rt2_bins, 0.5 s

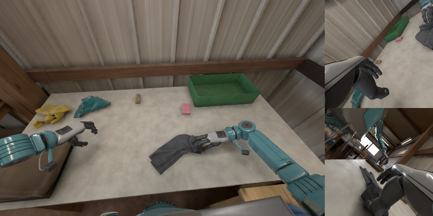R 370 -233 43, 4 57 -82, 6 82 57, 62, tips 16 7 125, 21 84 125, 4 84 125. L 435 264 143, 21 -15 -97, -79 56 -26, 41, tips 15 -19 125, 21 -74 125, 4 -74 125. Base. Head -8 48. Camera 124 -11 633, 66 -9 -74, -14 -99 0

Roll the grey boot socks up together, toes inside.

0 134 136 137 128 128 128 94 127 130 128 128 128 128 128 128 128 128 128 128 128 128 128 148 128 128 128 128 128 128 128 128 128 128 128 128 128 128
